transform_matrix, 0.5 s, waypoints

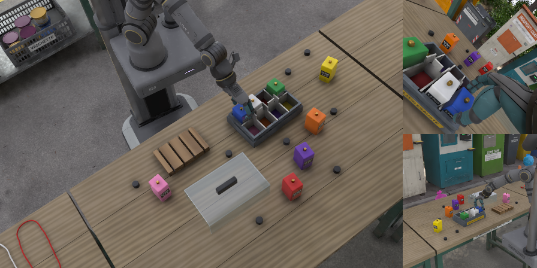R 491 162 89, 0 1 -100, 98 18 0, 57, tips 13 4 104, 20 74 105, 5 74 105. Base. Camera 1204 -217 1285, -50 16 -85, 46 88 -10
matrix: -0.183 0.983 0.000 0.491 0.983 0.183 0.005 0.162 0.005 0.001 -1.000 0.089; gripper: 0.057; thumb: 0.013 0.004 0.104; index: 0.020 0.074 0.105; middle: 0.005 0.074 0.105
base: 0.000 0.000 0.000

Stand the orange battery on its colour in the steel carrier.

matrix: -0.183 0.983 0.000 0.491 0.983 0.183 0.006 0.163 0.006 0.001 -1.000 0.154; gripper: 0.058
